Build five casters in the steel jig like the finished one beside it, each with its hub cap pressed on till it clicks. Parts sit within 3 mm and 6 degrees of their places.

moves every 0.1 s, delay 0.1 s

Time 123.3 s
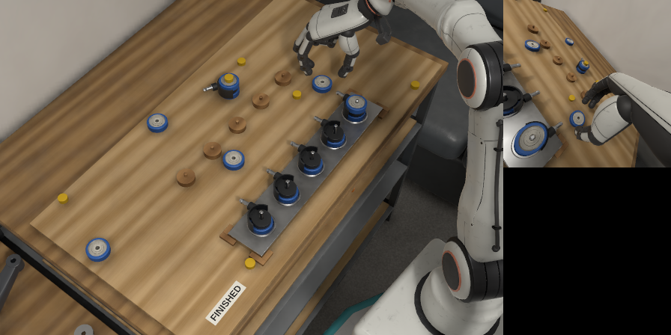C555 R546779520500600499403501525059t521526677i534607678m509607678r486557594l470555584e596681421

hold
R501498500
hold
hold
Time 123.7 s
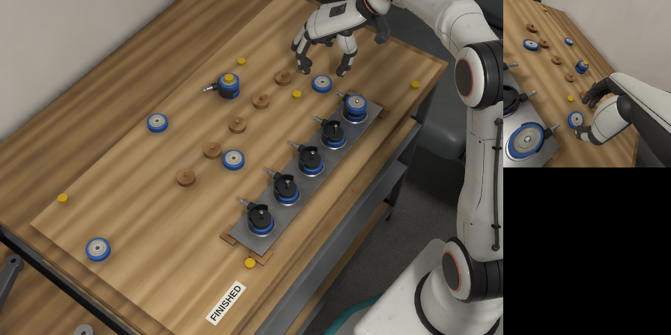C555 R545779521500600500403500525059t521526677i534607678m509607678r486557594l470555584e596681421

hold
hold
R500499498500499500500
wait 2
R501498499
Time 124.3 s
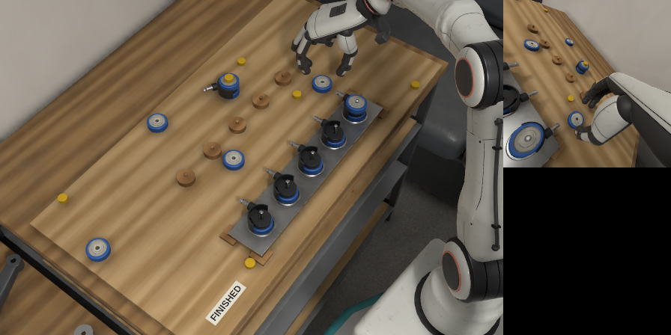C555 R545779520500600500403500524059t521526677i534607678m509607678r486557594l470555584e596681421

hold
R501499499
R501504499
R501509498
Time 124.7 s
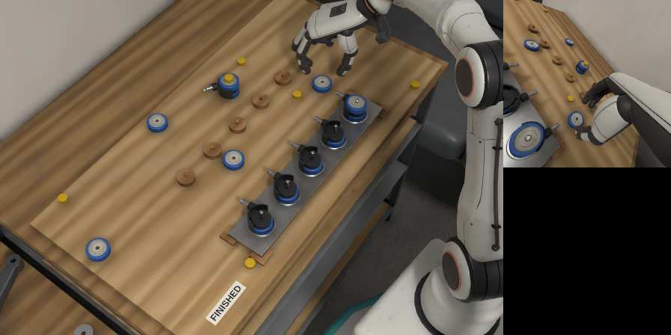C555 R546779520500600500403500524059t521526677i534607678m509607678r486557594l470555584e596681421

R501515498
R501518498t500504500i500497500m500497500
R501518499t500506500i500495500m500495500
R500515499i500495500m500495500
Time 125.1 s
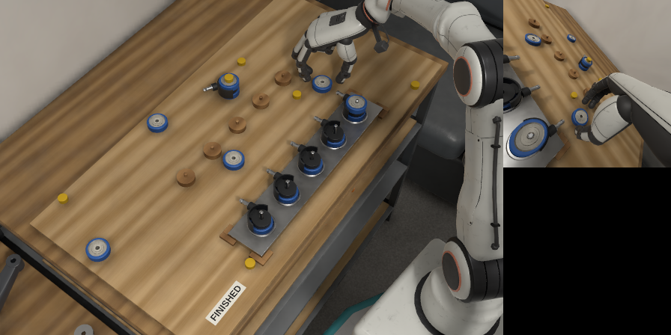C555 R546788520500600499403500524051t521530677i534603678m509603678r486557594l470555584e596682423

R500510499t500505500i500495500m500495500
R501505499t500505500i500495500m500495500
R501501499t500505500i500495500m500495500
Rt500500499i500495500m500500499
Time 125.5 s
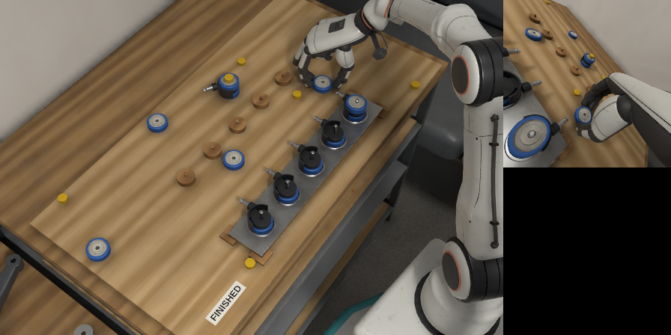C555 R546790520500600500403500524043t521534677i534598678m509599678r486557594l470555584e595683424

Rt500504499i499499500m500498499
Rt501511498i499497499m500496499r500501497l501501498
Rt502516497i499495498m500493498r500500496l501501496
Rt502516497i499493498m500492498r500500496
